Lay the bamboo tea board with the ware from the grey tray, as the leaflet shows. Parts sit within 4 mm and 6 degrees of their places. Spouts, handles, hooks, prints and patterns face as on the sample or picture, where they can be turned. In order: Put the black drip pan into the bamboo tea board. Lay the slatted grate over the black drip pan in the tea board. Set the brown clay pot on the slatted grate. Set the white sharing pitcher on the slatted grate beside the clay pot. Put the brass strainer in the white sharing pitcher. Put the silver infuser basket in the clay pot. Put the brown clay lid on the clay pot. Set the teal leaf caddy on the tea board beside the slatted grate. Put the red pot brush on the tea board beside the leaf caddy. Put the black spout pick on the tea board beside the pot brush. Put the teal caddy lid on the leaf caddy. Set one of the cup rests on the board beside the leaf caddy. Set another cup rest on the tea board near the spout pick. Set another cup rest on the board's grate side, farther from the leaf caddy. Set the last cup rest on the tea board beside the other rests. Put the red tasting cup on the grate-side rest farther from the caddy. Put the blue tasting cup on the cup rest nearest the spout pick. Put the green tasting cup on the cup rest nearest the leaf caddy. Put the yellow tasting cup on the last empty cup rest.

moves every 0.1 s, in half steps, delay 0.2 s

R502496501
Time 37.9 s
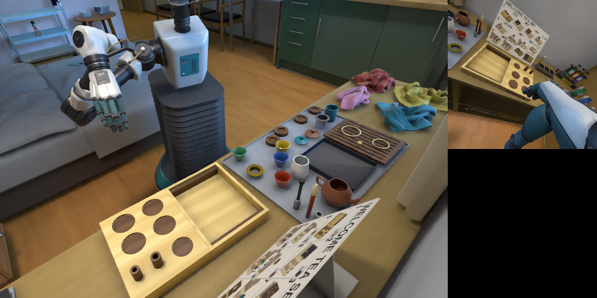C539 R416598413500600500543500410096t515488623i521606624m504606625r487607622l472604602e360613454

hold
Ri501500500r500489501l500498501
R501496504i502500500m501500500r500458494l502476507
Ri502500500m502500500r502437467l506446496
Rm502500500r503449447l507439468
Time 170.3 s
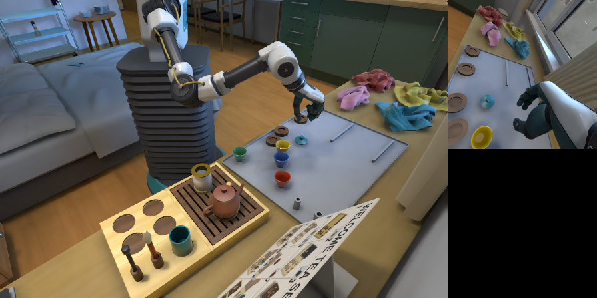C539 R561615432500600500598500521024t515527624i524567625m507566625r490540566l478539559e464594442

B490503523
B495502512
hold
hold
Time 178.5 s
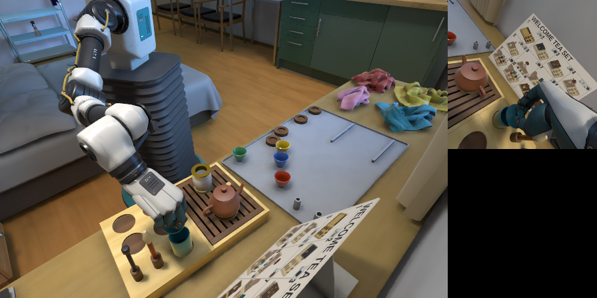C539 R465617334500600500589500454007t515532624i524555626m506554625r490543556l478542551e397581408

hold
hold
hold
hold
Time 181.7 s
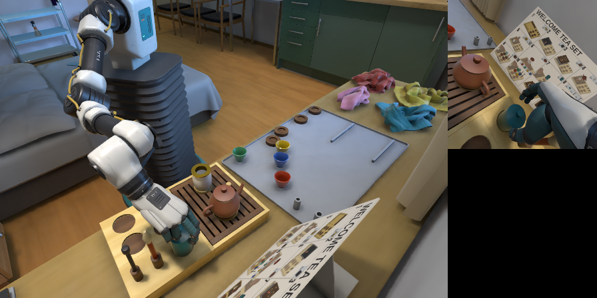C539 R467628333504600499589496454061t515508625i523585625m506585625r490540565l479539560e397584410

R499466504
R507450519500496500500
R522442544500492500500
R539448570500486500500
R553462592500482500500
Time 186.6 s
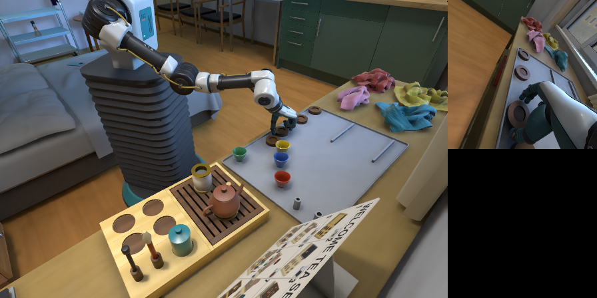C539 R551651465500600500590500543061t515508625i523585625m506585625r490540566l478539560e455598478

hold
Rt500504500i500495500m501495500
hold
Rt500504500i500495500m500495500
Rt500504500i500495500m500495500
Rt500499500i501500500m500495500
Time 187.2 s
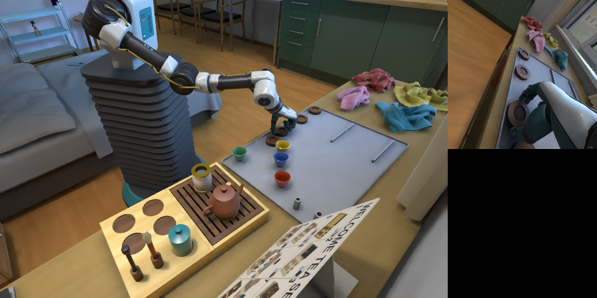C539 R551651464500600500590500543055t515511625i523581625m507581625r490540566l478539560e455598478

Rt500502500i500499500m500499500
Rt501508499i500498499m500499499r500501498l500500498
Rt501511499i499496499m500498499r500500497l501500497
R499488502i500496500m500496499r500500497
R498472501i500494500m500494499r500500497l501501497
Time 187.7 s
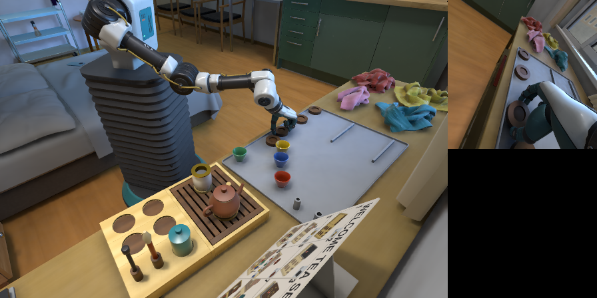C539 R551651464500600500590500543053t515512624i524580625m506579625r490540565l478539559e455598478

R487456491498506501500t500508499r500500497
R469448469498516501500m500495499l500500498
R451448449500528500500r500500497l500500498
R438448429500536500500
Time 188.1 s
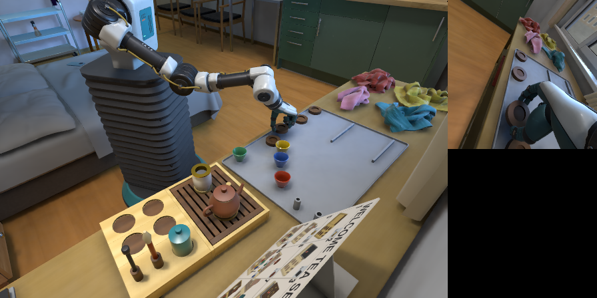C539 R549646463500600500591500541052t515512624i524579625m507579625r490540561l479540555e455599479

R430452423500538500500t500509500i499496500r500501497l500501498
R429458419500540500500
R430462421500540500500l500501498
R430464421500540500500
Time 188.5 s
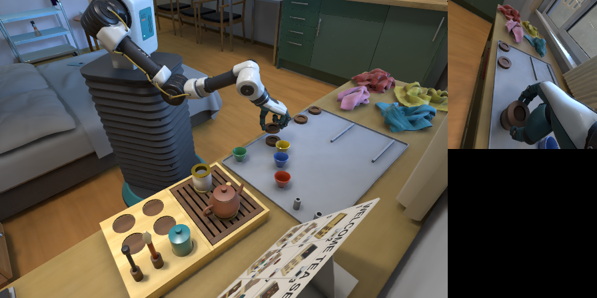C539 R537636449500600500599500517052t515512624i524579626m507579625r490540558l478541553e446608476

R430464423500538500500r500501499l500501498
R430466423501538502500
R430468421499540502500
R429470419498540501500r499502499
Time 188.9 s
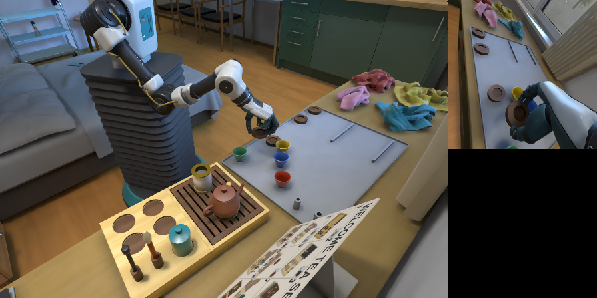C539 R523630433501600500599499489052t515512625i524579626m507579625r490541557l478542551e436614469

R430472421500540500500
R430472421500540500500
R432476423500540500500
R432478423500540500500
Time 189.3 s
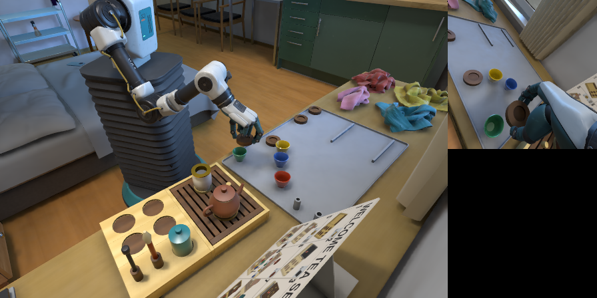C539 R508624416501600500592499462052t515512625i524579626m507579625r490543556l478542550e426617457

R430478423501540502500
R430478421501540502500
R430482421498538501500
R430484423498538501500
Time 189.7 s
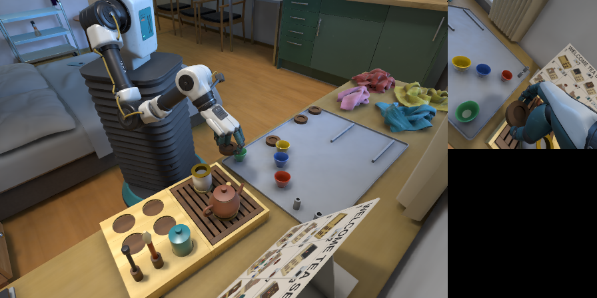C539 R496621402501600500580500440052t515512625i524579626m507579625r490543556l478542550e414615443

R430486423500540500500
R430488421500540500500
R430492421500540500500
R430496421498540501500
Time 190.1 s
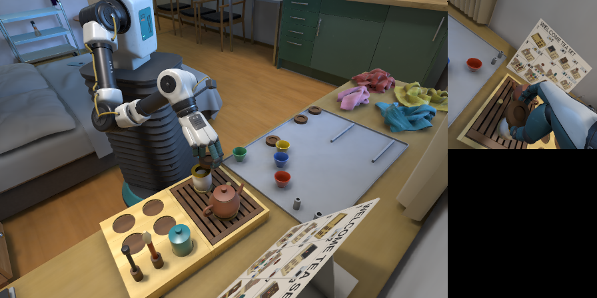C539 R480618383501600500558500419052t515512625i524579626m507579625r490543556l478542550e400608429

R430502423498540501500
R430508421500540500500
R432520421500540500500
R433534425500538500500
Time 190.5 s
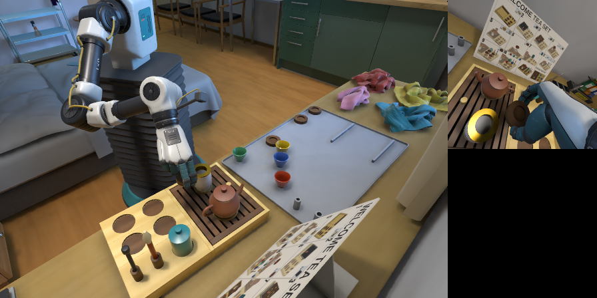C539 R466619367500600499533499406052t515512625i524579626m507579625r490543556l478542550e386597418

R442554437500532500500
R457572453498524501500
R477578475498514501500
R490568492
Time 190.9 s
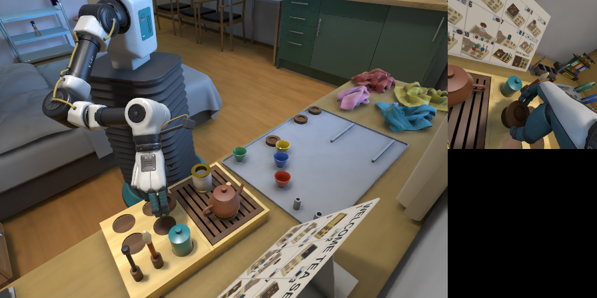C539 R454628352500600500509500400052t515512625i524579626m507579625r490543556l478542550e378589414

R498540501
R499516504
hold
R499496502
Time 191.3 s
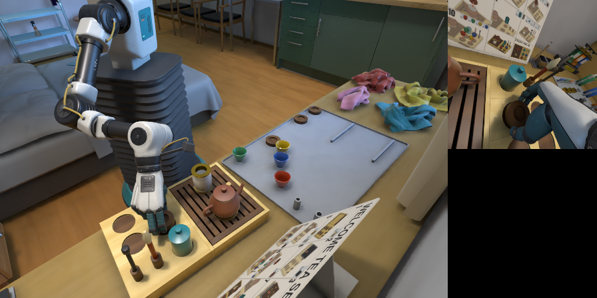C539 R452640350500600499505499400052t515512625i524579626m507579625r490543556l478542550e381597419

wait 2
R498502501501502496500
R499506498500502494500
R498510499
R500508500
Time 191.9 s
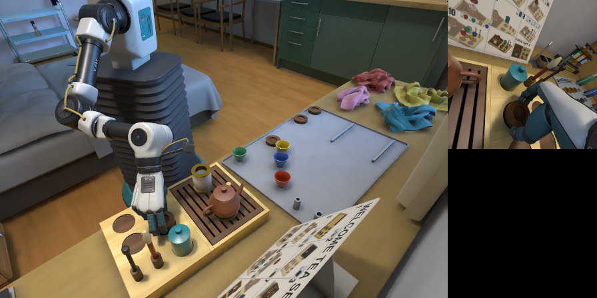C539 R452641350501600499505499400052t515512625i524579626m507579625r490543556l478542550e381598419

R499508502
R501504502
hold
hold
